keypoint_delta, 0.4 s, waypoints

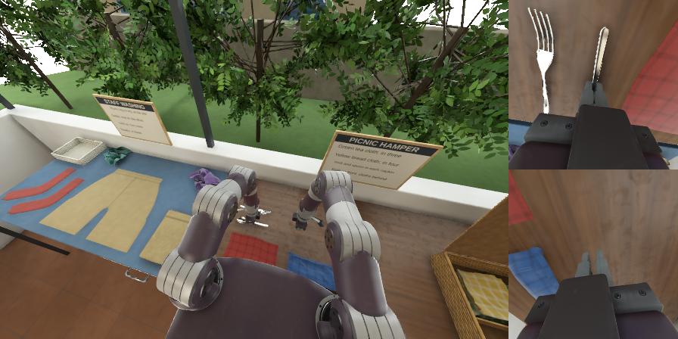R 239 895 383, 0 100 1, 28 -1 96, 13. L -13 938 431, 0 100 0, -21 0 -98, 6. Base. Head 15 48. Camera 959, 0 75 67, 100 0 0

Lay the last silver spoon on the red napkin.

R500500500 L499479492501500505499500496 B500500500
